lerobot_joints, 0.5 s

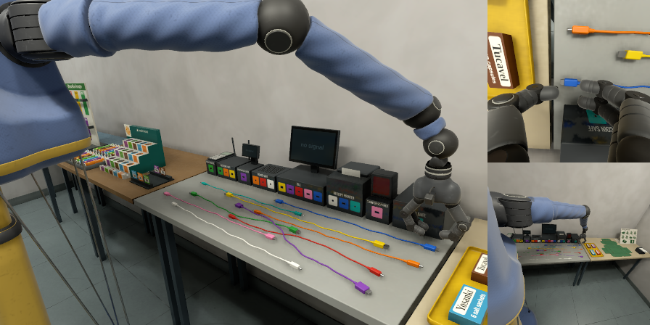R joints 86 69 -139 46 -44 32 1, 570 -1046 49, 3 -1 -100, 17 99 0, 31, tips 0 -27 158, 15 26 159, -15 26 159. Torso joints 884. Base. Camera -368 -1118 570, 77 56 -31, 57 -82 -9
{"j1.pos": 86.5, "j2.pos": 69.0, "j3.pos": -139.0, "j4.pos": 45.5, "j5.pos": -44.2, "j6.pos": 32.2, "j7.pos": 1.3, "grip.pos": 20, "thumb_x.pos": 0.0, "thumb_y.pos": -27.2, "thumb_z.pos": 158.2, "index_x.pos": 15.2, "index_y.pos": 26.5, "index_z.pos": 159.4, "middle_x.pos": -15.2, "middle_y.pos": 26.5, "middle_z.pos": 159.4, "t1.pos": 883.5, "forward.pos": 0.0, "left.pos": 0.0, "turn_left.pos": 0.0}

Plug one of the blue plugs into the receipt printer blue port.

{"j1.pos": 73.1, "j2.pos": 65.2, "j3.pos": -129.6, "j4.pos": 35.1, "j5.pos": -42.4, "j6.pos": 35.8, "j7.pos": -0.1, "grip.pos": 20, "thumb_x.pos": 0.0, "thumb_y.pos": -27.2, "thumb_z.pos": 158.7, "index_x.pos": 15.2, "index_y.pos": 26.0, "index_z.pos": 160.4, "middle_x.pos": -15.2, "middle_y.pos": 26.0, "middle_z.pos": 160.4, "t1.pos": 883.7, "forward.pos": 0.0, "left.pos": 0.0, "turn_left.pos": 0.0}
